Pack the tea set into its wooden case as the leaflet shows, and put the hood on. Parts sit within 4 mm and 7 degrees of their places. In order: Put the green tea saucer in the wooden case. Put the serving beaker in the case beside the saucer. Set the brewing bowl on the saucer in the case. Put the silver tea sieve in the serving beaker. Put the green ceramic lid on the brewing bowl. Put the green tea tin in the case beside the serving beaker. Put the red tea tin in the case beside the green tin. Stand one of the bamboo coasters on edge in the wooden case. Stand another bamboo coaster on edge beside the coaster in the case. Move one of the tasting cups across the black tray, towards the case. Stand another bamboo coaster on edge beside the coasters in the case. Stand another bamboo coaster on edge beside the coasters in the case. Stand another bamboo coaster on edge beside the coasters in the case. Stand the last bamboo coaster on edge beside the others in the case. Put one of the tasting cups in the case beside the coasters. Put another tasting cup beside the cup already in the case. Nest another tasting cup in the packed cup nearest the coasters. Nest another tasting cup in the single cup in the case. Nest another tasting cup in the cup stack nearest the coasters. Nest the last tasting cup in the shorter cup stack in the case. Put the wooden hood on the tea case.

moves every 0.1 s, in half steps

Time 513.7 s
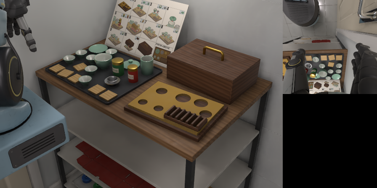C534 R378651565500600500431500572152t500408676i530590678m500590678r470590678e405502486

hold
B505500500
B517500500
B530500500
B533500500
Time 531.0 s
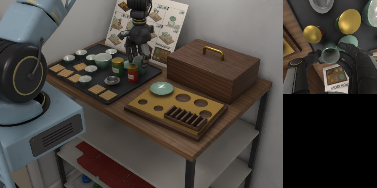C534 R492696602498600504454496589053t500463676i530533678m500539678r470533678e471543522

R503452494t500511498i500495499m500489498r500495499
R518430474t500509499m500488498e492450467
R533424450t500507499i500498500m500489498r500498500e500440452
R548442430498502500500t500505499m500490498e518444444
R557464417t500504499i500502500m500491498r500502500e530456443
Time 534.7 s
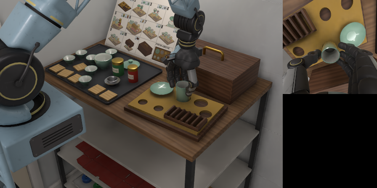C534 R535693540497600505458494591057t500460676i530534678m500541679r470534678e499528484

Rt500495500m500505500
Rm500502500
Rm500499500
Rm500498500
hold
Rm500498499
R500496500
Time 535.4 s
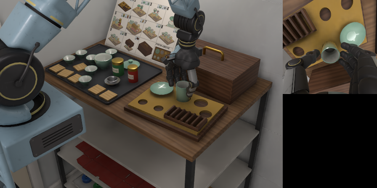C534 R535693540497600505458494591064t500456676i530542678m500543678r470542678e499528484

R500480500
R500466498
R500462498
R500470498
R500484500
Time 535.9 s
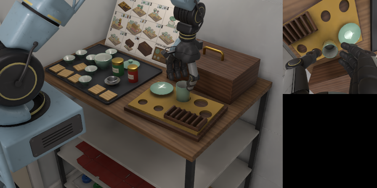C534 R535686540497600505458494591063t500456676i530542678m500542678r470542678e496523481

hold
hold
R486490514t500498500i500502500m500502500r500502500
R468482530t500495500i500505500m500505500r500505500
R443482549500502500500t500492500i500509500m500509500r500509500
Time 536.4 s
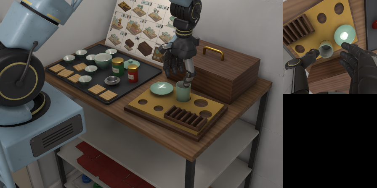C534 R531683544497600505458494591068t500453676i530545678m500545678r470545678e494522482

R427490563500504500500t500489500i500511500m500511500r500511500
R422498570498504500500t500489500i500511500m500511500r500511500
R422500572498504500500i500507500
R420500572e444502555
R420498572500504500500e445502553
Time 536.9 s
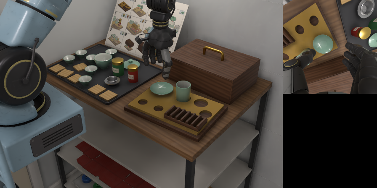C534 R512682560497600504462495592091t500442676i530556678m500557678r470557678e481521495

R420498572500504498500
R422500570500504498500
R422500570500504500500
R420500570500504500500
R420500572500504500500
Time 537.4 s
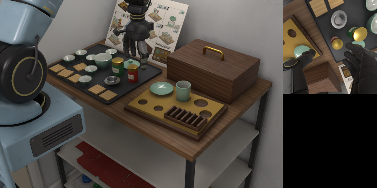C534 R489682580498600504466496594092t500441676i530557678m500557678r470557678e467523507

R420498572500504500500
R422500570500504500500
R422500570500504500500
R420500570500504500500
R420500572
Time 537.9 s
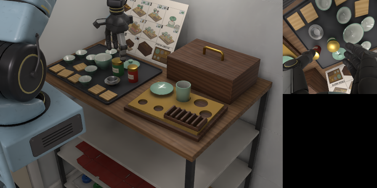C534 R470682597498600503469497595092t500441676i530557678m500557678r470557678e454528518

R422502570500504500500
R424502571
R429516561500502500500
R441526553500502500500
R466536532
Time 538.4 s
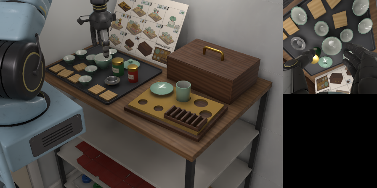C534 R450686614499600502472498596092t500441676i530557678m500557678r470557678e443537528

R486534514
R498522502
R500508500
hold
hold
hold
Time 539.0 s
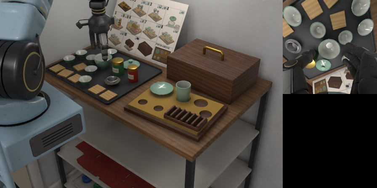C534 R449690615499600502472497596092t500441676i530557678m500557678r470557678e442540530

hold
R500516498
R501532496502502498500
R500540498
R500532500
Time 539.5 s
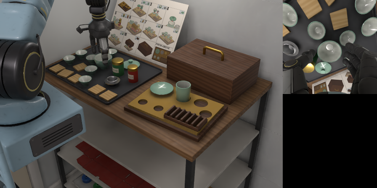C534 R449697615499600503473497596093t500441676i530557678m500557678r470557678e442543532

R502520498
R502506500500500500500
R500498500
hold
Rt500502500i500498500m500498500r500498500
Rt500505500i500495500m500494500r500495500
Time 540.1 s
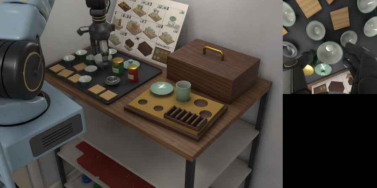C534 R449698615499600503473497596092t500441676i530556678m500557678r470557678e442545533

Rt500508500i500491500m500491500r500491500
Rt500504500i500495500m500495500r500495500
Rt500504500i500495500m500495500r500495500
Rt500504500i500496500m500499500r500496500
hold
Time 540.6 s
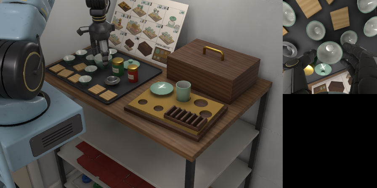C534 R449698615499600503473497596080t500447676i530548678m500550678r470548678e442545533

Rt500502500i500499500m500498500r500499500
Rt500504499i500499500m500496500r500499500
Rt500507499i500498500m500494500r500498500
R500496500
R500476498t500508500i500496500m500492500r500496500
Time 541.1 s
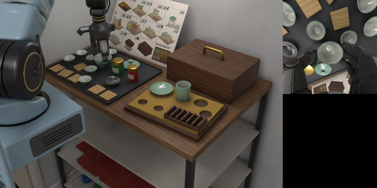C534 R449698615499600503473497596078t500450676i530545678m500551678r470546678e442545533

R503450496m500490500
R514424486i500497500r500497500
R528412471m500491500e506436456
R548416456500502500500t500505499m500492499e515434448
R560434441t500504500i500500499r500501500e527440445
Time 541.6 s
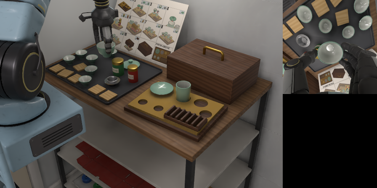C534 R456678608500600504473496596077t500450676i530543678m500551678r470543678e443531524

R572456429498502502500m500493500e537450448
R578470426t500503500i500501500
R579482424
R579490422498502500500t500504499i500500501m500492499
R581496422t500505499i500499500m500491499r500499500
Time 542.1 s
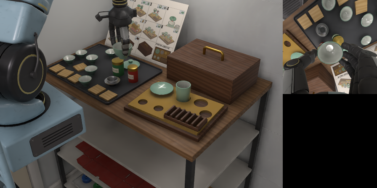C534 R475673591499600503474496597078t500450676i530544678m500551679r470543678e454520511

R581500422t500506499
R581500424
R579500422498502500500m500493500
R579498424
R579500424t500504500r500501500
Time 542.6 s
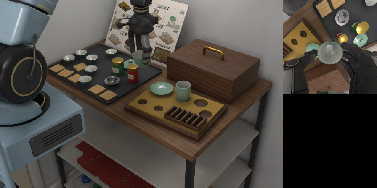C534 R498673570499600503475497597078t500450676i530543678m500551679r470543678e465516500

R579510424500502500500m500493499
R574522425
R562542440
R544558455498502500500t500505500m500492499
R525558477
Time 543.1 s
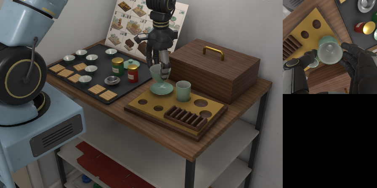C534 R514683554499600503477497597078t500449676i530543678m500550678r470543678e478518494

R509544493
R500524498
Rt500506500
Rr500499500
hold
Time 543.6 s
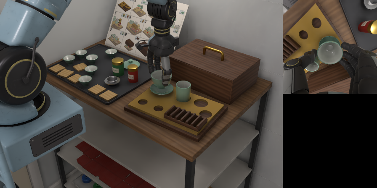C534 R514687554499600502477497597077t500450676i530543678m500550678r470543678e480522497

R500500500m500493500
R500506498502500498500
R499514496504500499500
R499518496504500499500t500504499m500493499
R500516500r500501500
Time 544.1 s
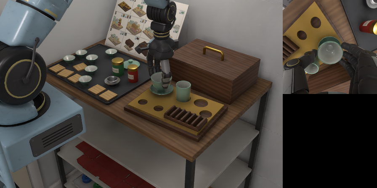C534 R514690553500600505477495597078t500450676i530543678m500551678r470543678e481523497

R500510500
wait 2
Rt500505500
Rt500504500m500494500
Rt500501500m500498500
Rt500499500m500501500
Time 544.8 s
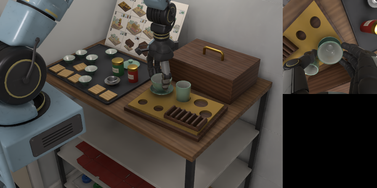C534 R514691553500600505477495597078t500449676i530543678m500551678r470543678e482523497

Ri500501500r500501500
Rt500499500i500502500m500501500r500502500
Rt500499500m500501500
Rt500496500i500504500m500503500r500504500
Rt500493500i500509500m500507500r500509500
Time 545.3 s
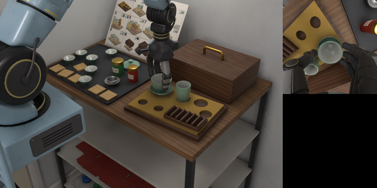C534 R514691553500600505477495597084t500446676i530546678m500554678r470546678e482523497

Rt500494500i500510500m500506500r500510500
Rt500497500m500503500r500507500
Rm500499500
Rm500498500
R500496500m500497500
R500486500
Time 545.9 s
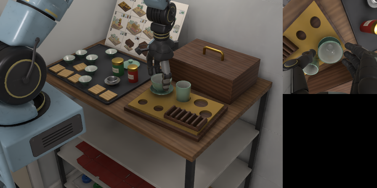C534 R514691553500600505477495597091t500442676i530555678m500557678r470554678e482523497

R500476500
R500474498
R500478498
hold
R500496500
